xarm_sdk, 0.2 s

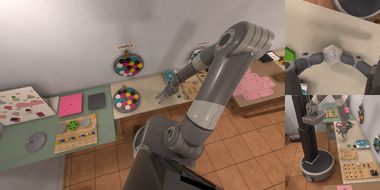R 461 65 37, -2 2 -100, -70 71 3, 36, tips 0 -31 158, 30 117 164, 0 28 160, -30 114 166. Base. Head 19 64. Camera -1 176 878, 41 14 -90, 32 -95 0
arm.set_servo_cartesian([460.6, 64.8, 37.0, 178.4, 0.1, -135.2])
arm.set_gripper_position(199)
arm.move_thumb(0.0, -31.2, 157.9)
arm.move_index(30.3, 116.8, 163.9)
arm.move_middle(0.0, 27.8, 160.1)
arm.move_ring(-30.3, 113.8, 166.0)
base.move(0.0, 0.0, 0.0)
head.move(18.7, 64.3)

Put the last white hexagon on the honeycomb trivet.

arm.set_servo_cartesian([433.2, 105.2, 44.9, 178.4, 0.1, -136.7])
arm.set_gripper_position(116)
arm.move_thumb(0.0, -28.8, 157.0)
arm.move_index(30.3, 117.1, 163.8)
arm.move_middle(0.0, 24.3, 159.2)
arm.move_ring(-30.3, 113.6, 166.2)
base.move(0.1, 0.0, 0.0)
head.move(18.6, 64.2)
